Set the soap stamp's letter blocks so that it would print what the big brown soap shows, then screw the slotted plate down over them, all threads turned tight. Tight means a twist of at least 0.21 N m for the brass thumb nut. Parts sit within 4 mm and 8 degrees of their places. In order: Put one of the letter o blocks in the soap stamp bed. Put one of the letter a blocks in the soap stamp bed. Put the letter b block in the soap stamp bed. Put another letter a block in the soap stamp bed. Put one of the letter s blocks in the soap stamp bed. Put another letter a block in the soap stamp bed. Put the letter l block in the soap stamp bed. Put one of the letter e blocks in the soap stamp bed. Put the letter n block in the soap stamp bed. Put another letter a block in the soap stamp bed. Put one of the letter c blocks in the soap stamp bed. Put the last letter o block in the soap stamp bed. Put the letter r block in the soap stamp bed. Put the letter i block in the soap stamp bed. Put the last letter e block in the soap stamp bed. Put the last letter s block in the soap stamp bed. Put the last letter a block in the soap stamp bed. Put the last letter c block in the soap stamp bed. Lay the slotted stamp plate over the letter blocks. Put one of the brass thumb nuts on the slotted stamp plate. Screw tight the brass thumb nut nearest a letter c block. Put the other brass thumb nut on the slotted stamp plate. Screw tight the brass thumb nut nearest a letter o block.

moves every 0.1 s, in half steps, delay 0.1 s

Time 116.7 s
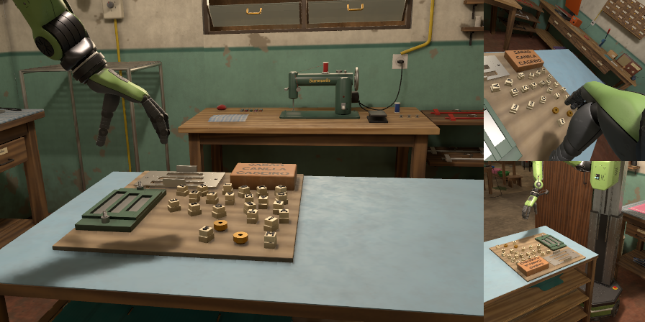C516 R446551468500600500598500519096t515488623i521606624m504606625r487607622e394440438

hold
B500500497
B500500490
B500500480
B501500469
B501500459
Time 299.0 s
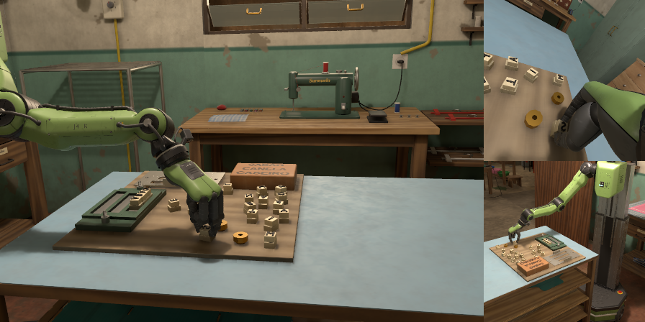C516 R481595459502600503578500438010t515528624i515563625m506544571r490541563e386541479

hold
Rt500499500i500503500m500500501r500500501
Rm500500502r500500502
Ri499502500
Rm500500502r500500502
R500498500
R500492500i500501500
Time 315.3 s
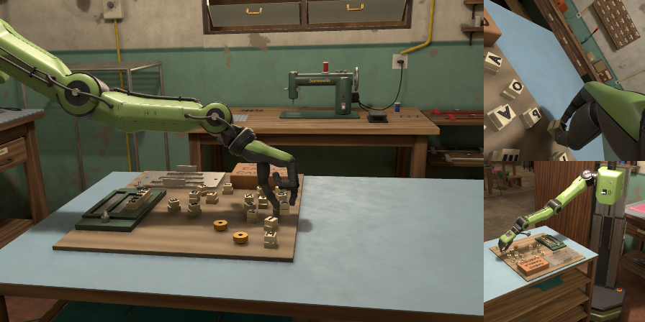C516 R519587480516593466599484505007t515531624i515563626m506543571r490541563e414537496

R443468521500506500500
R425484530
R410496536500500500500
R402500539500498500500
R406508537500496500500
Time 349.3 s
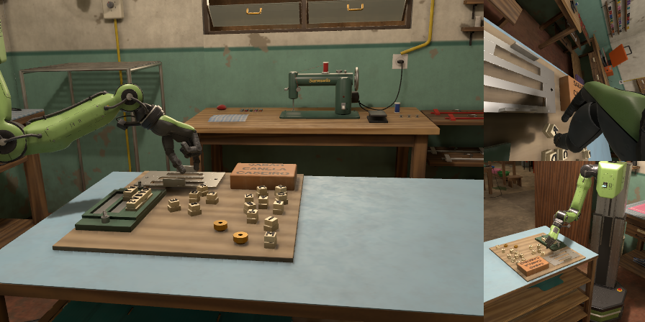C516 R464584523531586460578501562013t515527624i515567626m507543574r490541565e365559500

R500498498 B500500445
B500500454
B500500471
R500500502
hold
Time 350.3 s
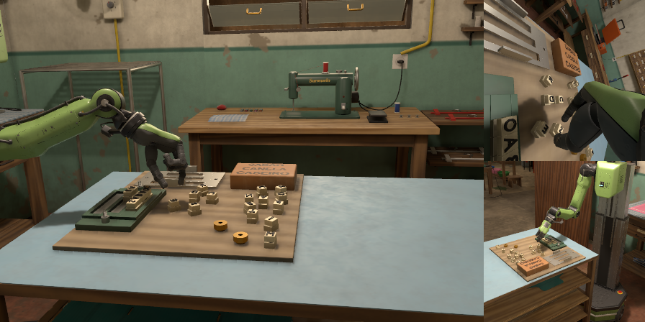C516 R458584500524587456587501550013t515527624i515567626m507543574r490541565e358559494

R500506492
R498506492500502498500
hold
R500500500
hold
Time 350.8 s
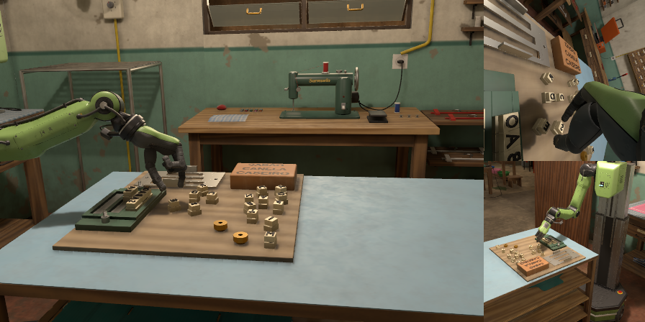C516 R458585499525586456587500549015t515525624i515567626m507543574r490541565e357559493

R502502502
R502522502500498500500
R502540504
R500546504500496502500
R500540504
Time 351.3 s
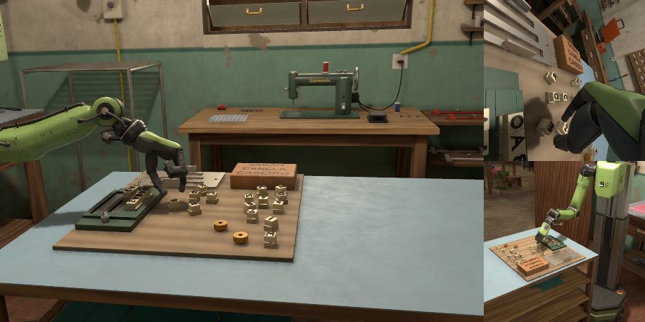C516 R459591499525587457587500550015t515525624i515567626m507543574r490541565e356560494

R500524502500498500500
hold
hold
R500500500
Rt500504500i500494500
Rt500505500
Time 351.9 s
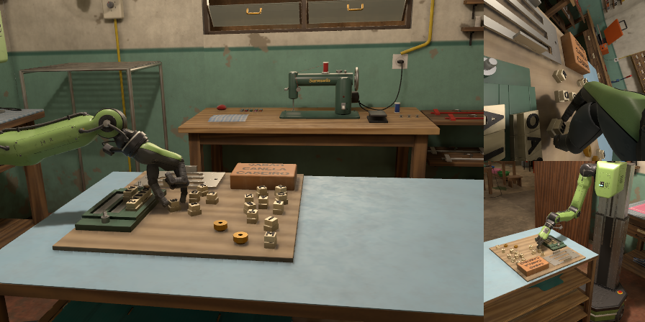C516 R459595500525586457586500551015t515526624i515567626m507543574r490541565e356560494

Rt500505500i501493500
Rt500504500i501493499
Rt500501500i501496499
Rt500502499m500500498r500500499
Rr500500498
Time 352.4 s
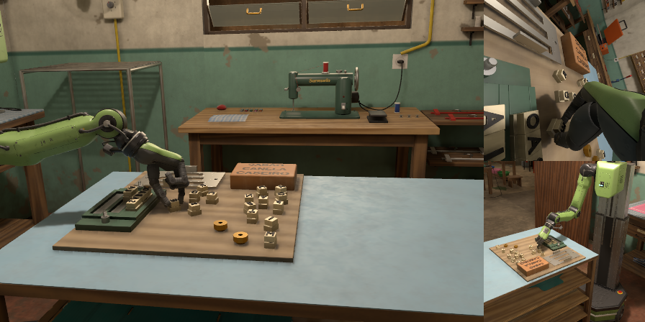C516 R459595500525586457586500551009t515529625i516561626m507543574r490541565e356560494

Rm500500497
Rr500500498
hold
hold
R502500498516520507500
R506500496531542515500
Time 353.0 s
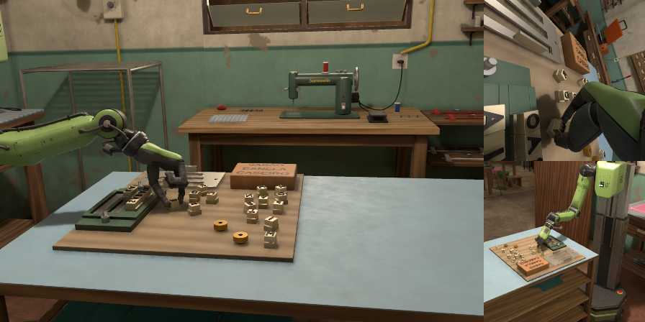C516 R459595500524587457587500550009t515529624i516561626m507543571r490541563e357559494

R508498496539552514500
R506498494539554510500
R504500492536556506500
R502500492536556504500t502504499
R500500494536556498500
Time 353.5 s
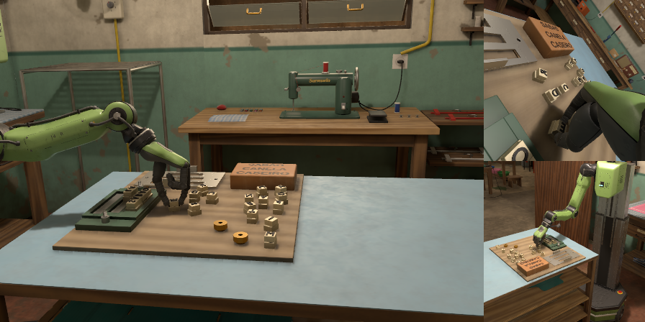C516 R459595499501599484600500503009t514529624i516561626m507543571r490541563e364557493

R500500494536556494500
R498500492536554490500
R496500492533550488500t501502500i500497499
R496502496522532491500
hold
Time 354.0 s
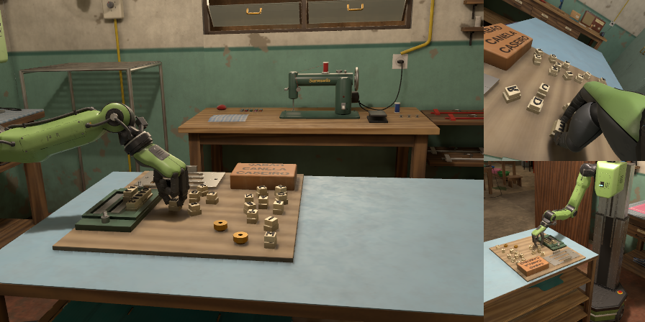C516 R459595499507599515590500457008t516529624i516561626m507543571r490541563e360558490

R500500500502502500500
hold
hold
R500478500500502500500
R498454500
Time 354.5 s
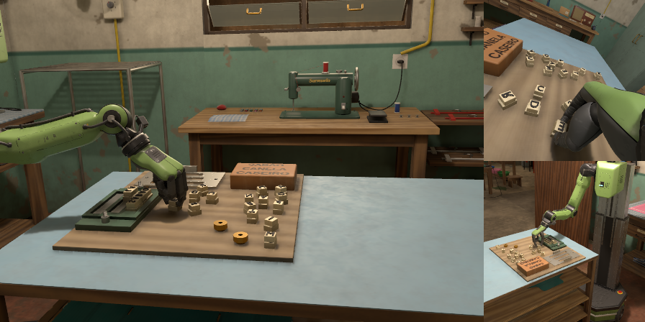C516 R459595499508598517589501454008t516529624i516561626m507543571r490541563e360558489

R484438503496498498500
R462438508492492496500
R430460511488480495500
R407484514484472493500
R405498515484470493500
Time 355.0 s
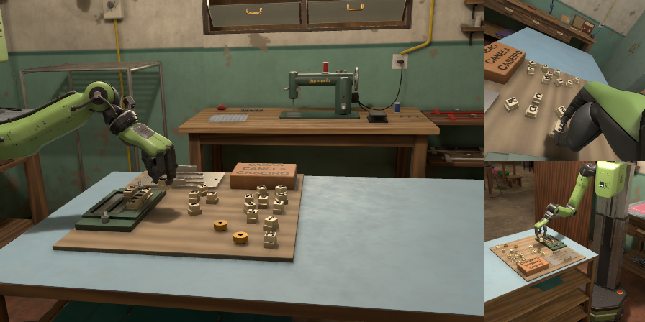C516 R449582500510599511593495463009t516529624i516561625m507543571r490541563e349559485

R419502514488472493500
R441508513490478494500
R458512510494484496500
R478508507498492498500
R492504502
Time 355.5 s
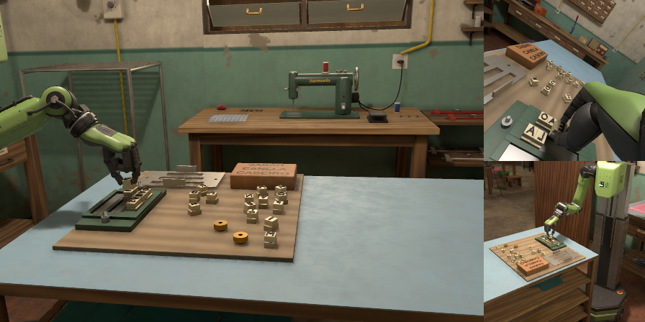C516 R432583502514599504598486483009t516529624i516561625m507543571r490541563e333558482

Rt499503499
hold
hold
R498502500
R494506498
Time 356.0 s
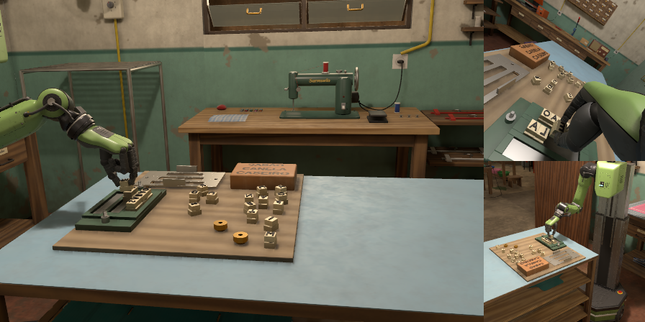C516 R431583502514599504598486483008t515529624i516561625m507543571r490541563e332558482

R496514496
R498520496
R500522500502500500500
R500522502
R500518502502500498500
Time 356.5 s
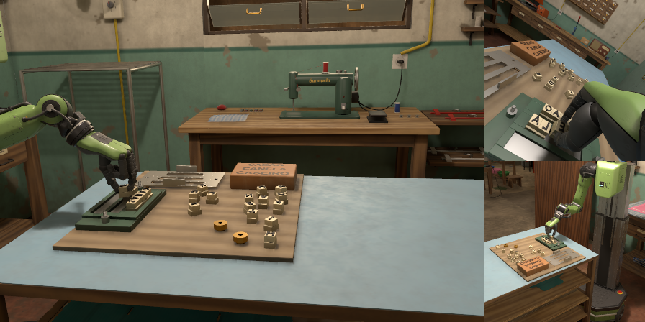C516 R431588502514599505598487483008t515529624i516561625m507543571r490541563e330558482

R498516500
R496508502502500500500
R494504504
R498504504498500506500
R504504504495500512500
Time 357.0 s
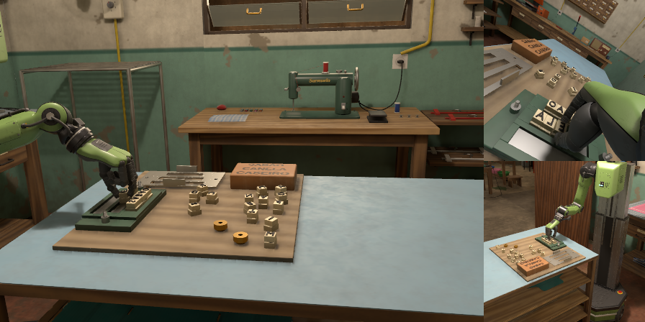C516 R430591503514599506598487483008t515529624i515561626m507543571r490541563e329558483

R508504504493500516500
R508504504495500516500
R506502502496500510500
hold
hold
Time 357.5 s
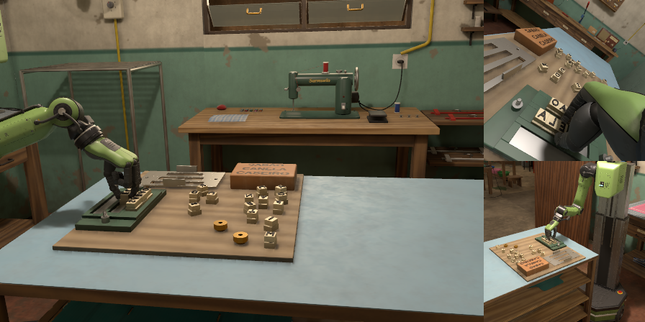C516 R431592503503600502599497484008t515529624i515561625m507543571r490541563e336560486

Rt501502500i500498500
Rt500501500i500499500
Rt500499500i500501500
Rt500498500i500502500
Rt500497500i500503500
hold
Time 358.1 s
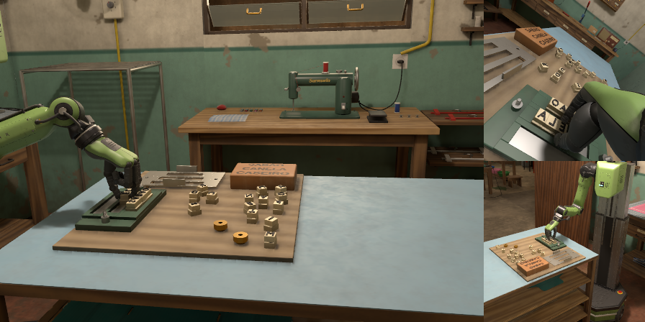C516 R431592503503600502599497484011t515527624i515562626m507543571r490541563e336560486

Rt500501500
hold
Ri499502500
hold
Ri499503500
R500496500
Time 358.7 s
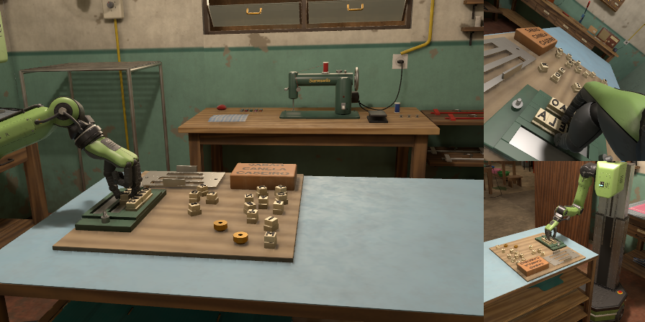C516 R431592503503600502599497484011t515528624i515563625m507543571r490541563e336560486

R500488500
R502478500498500500500
R502468502i500502500m500500501r500500501
R508458502498502500500m500500502r500500502
R522450501498502500500i500501500
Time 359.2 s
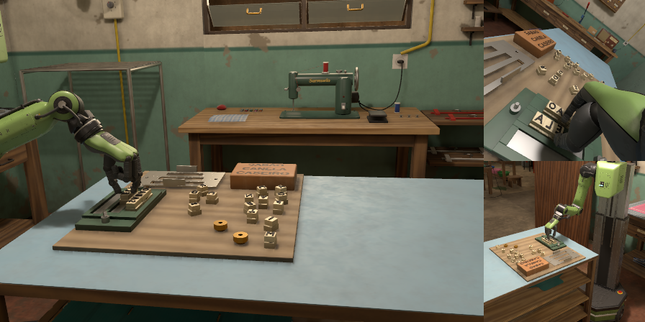C516 R431586503503600501599497483012t515528624i515566625m507543571r490541563e338560486

R558458501494496502500m499500502r500500502
R596474503490490504500
R620482504488486505500
R626484504488482503500
R628484504486480501500
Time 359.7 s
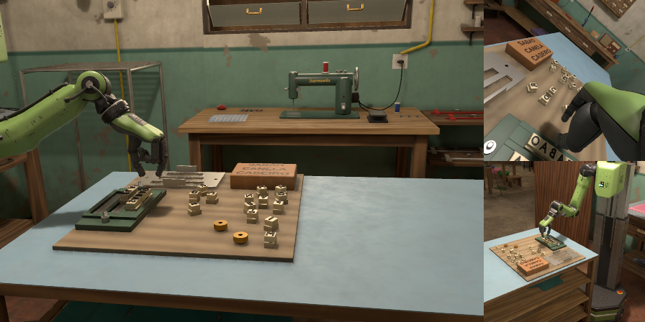C516 R453578503501600493600499490012t515528624i515567625m506543574r490541565e365557493

R628484504486480501500
R626484502486478501500m500500501
R624484502486478499500
R614486503488480499500
R598488503490482498500
